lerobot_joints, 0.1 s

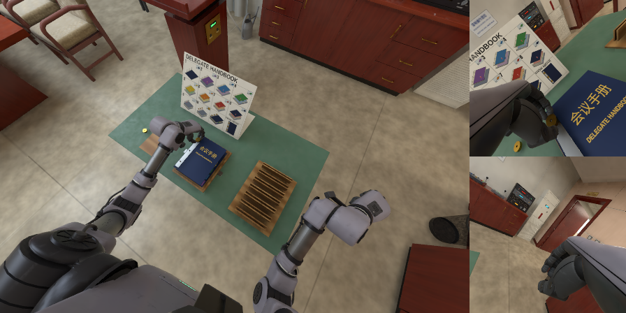R joints 0 -10 120 -44 -67 32, 477 -336 223, 31 -26 -91, 70 -59 41, 15, tips 15 31 125, 22 61 125, 5 62 125, -12 62 121, -31 63 110. L joints 2 27 104 36 -70 -13, 489 368 86, -1 -1 -100, -94 33 1, 22, tips 16 -28 124, 22 -68 126, 5 -63 125, -12 -43 56, -28 -40 50. Torso joints 519. Base. Camera 212 25 807, 35 17 -92, 43 -90 0
{"right_j1.pos": 0.5, "right_j2.pos": -10.1, "right_j3.pos": 119.8, "right_j4.pos": -43.8, "right_j5.pos": -67.1, "right_j6.pos": 32.2, "right_grip.pos": 16, "right_thumb_x.pos": 15.2, "right_thumb_y.pos": 31.4, "right_thumb_z.pos": 124.8, "right_index_x.pos": 21.7, "right_index_y.pos": 61.3, "right_index_z.pos": 125.5, "right_middle_x.pos": 5.0, "right_middle_y.pos": 61.8, "right_middle_z.pos": 125.5, "right_ring_x.pos": -12.1, "right_ring_y.pos": 62.1, "right_ring_z.pos": 121.5, "right_little_x.pos": -31.4, "right_little_y.pos": 62.9, "right_little_z.pos": 109.5, "left_j1.pos": 2.5, "left_j2.pos": 26.7, "left_j3.pos": 104.2, "left_j4.pos": 36.3, "left_j5.pos": -69.5, "left_j6.pos": -12.8, "left_grip.pos": 23, "left_thumb_x.pos": 15.9, "left_thumb_y.pos": -28.3, "left_thumb_z.pos": 124.0, "left_index_x.pos": 22.3, "left_index_y.pos": -67.6, "left_index_z.pos": 125.7, "left_middle_x.pos": 5.0, "left_middle_y.pos": -63.0, "left_middle_z.pos": 125.0, "left_ring_x.pos": -11.8, "left_ring_y.pos": -42.8, "left_ring_z.pos": 55.6, "left_little_x.pos": -27.8, "left_little_y.pos": -40.3, "left_little_z.pos": 50.4, "t1.pos": 518.9, "forward.pos": 0.0, "left.pos": 0.0, "turn_left.pos": 0.0}

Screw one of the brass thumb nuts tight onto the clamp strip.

{"right_j1.pos": 0.5, "right_j2.pos": -10.1, "right_j3.pos": 119.7, "right_j4.pos": -43.8, "right_j5.pos": -67.1, "right_j6.pos": 32.2, "right_grip.pos": 16, "right_thumb_x.pos": 15.2, "right_thumb_y.pos": 31.5, "right_thumb_z.pos": 124.7, "right_index_x.pos": 21.5, "right_index_y.pos": 61.5, "right_index_z.pos": 125.5, "right_middle_x.pos": 5.0, "right_middle_y.pos": 62.4, "right_middle_z.pos": 125.4, "right_ring_x.pos": -12.2, "right_ring_y.pos": 61.2, "right_ring_z.pos": 121.1, "right_little_x.pos": -31.2, "right_little_y.pos": 62.9, "right_little_z.pos": 109.5, "left_j1.pos": 1.3, "left_j2.pos": 17.5, "left_j3.pos": 105.9, "left_j4.pos": 11.0, "left_j5.pos": -70.3, "left_j6.pos": 12.0, "left_grip.pos": 36, "left_thumb_x.pos": 15.4, "left_thumb_y.pos": -22.8, "left_thumb_z.pos": 124.4, "left_index_x.pos": 23.1, "left_index_y.pos": -71.8, "left_index_z.pos": 125.7, "left_middle_x.pos": 5.0, "left_middle_y.pos": -71.8, "left_middle_z.pos": 125.1, "left_ring_x.pos": -11.8, "left_ring_y.pos": -41.7, "left_ring_z.pos": 60.8, "left_little_x.pos": -26.8, "left_little_y.pos": -37.7, "left_little_z.pos": 56.1, "t1.pos": 518.8, "forward.pos": 0.1, "left.pos": 0.1, "turn_left.pos": 0.0}
